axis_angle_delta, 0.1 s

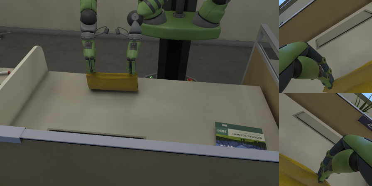R 665 -430 138, 0 0 -100, 100 8 0, 0, tips 13 28 147, 21 36 142, 5 36 141. L 652 -240 138, 0 1 -100, -100 -8 0, 0, tips 13 -30 147, 23 -36 142, 5 -38 142. Camera 1658 -109 836, -77 -7 -63, -10 99 1

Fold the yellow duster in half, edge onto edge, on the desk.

right position: 1.3 0.0 -0.6; rotation: -0.35 -0.94 -0.04 0.2; thumb: 0.3 2.5 -0.3; index: -0.3 -1.2 -0.7; middle: 0.0 -0.5 -0.3
left position: 1.2 0.0 -0.6; rotation: -0.48 -0.88 -0.06 0.2; thumb: 0.3 -2.8 -0.3; index: -0.6 1.2 -0.8; middle: 0.0 0.7 -0.4
